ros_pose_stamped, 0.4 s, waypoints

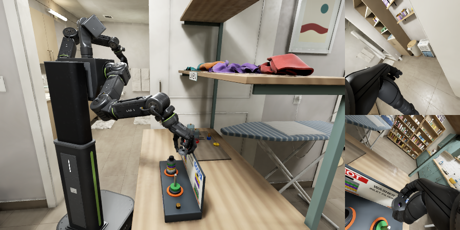R -223 -673 196, 0 0 -100, 16 -99 0, 29, tips 13 16 104, 20 57 105, 5 58 105, -9 35 47, -18 35 43. L 472 32 493, 0 0 -100, -100 0 0, 81, tips 13 10 103, 18 -89 104, 3 -90 105, -11 -90 102, -24 -88 86. Base. Camera -781 -802 493, 92 29 -27, 31 -95 2
right_pose: {position: {x: -0.2229, y: -0.6734, z: 0.1959}, orientation: {x: -0.997, y: -0.080, z: -0.001, w: 0.001}}
right_gripper: {position: 0.0288}
right_thumb: {thumb_x: 0.0127, thumb_y: 0.0163, thumb_z: 0.1043}
right_index: {index_x: 0.0205, index_y: 0.0573, index_z: 0.1051}
right_middle: {middle_x: 0.0053, middle_y: 0.0581, middle_z: 0.1051}
right_ring: {ring_x: -0.0085, ring_y: 0.0352, ring_z: 0.0469}
right_little: {little_x: -0.0184, little_y: 0.0351, little_z: 0.0427}
left_pose: {position: {x: 0.4719, y: 0.0320, z: 0.4930}, orientation: {x: -0.708, y: 0.707, z: 0.001, w: 0.000}}
left_gripper: {position: 0.0806}
left_thumb: {thumb_x: 0.0127, thumb_y: 0.0103, thumb_z: 0.1033}
left_index: {index_x: 0.0177, index_y: -0.0890, index_z: 0.1043}
left_middle: {middle_x: 0.0033, middle_y: -0.0895, middle_z: 0.1052}
left_ring: {ring_x: -0.0105, ring_y: -0.0901, ring_z: 0.1021}
left_little: {little_x: -0.0237, little_y: -0.0879, little_z: 0.0857}
base: {forward: 0.0000, left: 0.0000, turn_left: 0.000}

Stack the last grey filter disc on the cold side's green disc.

right_pose: {position: {x: -0.2616, y: -0.6536, z: 0.1603}, orientation: {x: -0.998, y: -0.069, z: 0.001, w: -0.001}}
right_gripper: {position: 0.0142}
right_thumb: {thumb_x: 0.0141, thumb_y: 0.0391, thumb_z: 0.0981}
right_index: {index_x: 0.0188, index_y: 0.0464, index_z: 0.1022}
right_middle: {middle_x: 0.0049, middle_y: 0.0467, middle_z: 0.1011}
right_ring: {ring_x: -0.0088, ring_y: 0.0345, ring_z: 0.0474}
right_little: {little_x: -0.0181, little_y: 0.0351, little_z: 0.0426}
left_pose: {position: {x: 0.4718, y: 0.0320, z: 0.4930}, orientation: {x: -0.708, y: 0.707, z: 0.001, w: 0.001}}
base: {forward: -0.0002, left: 0.0000, turn_left: 0.000}
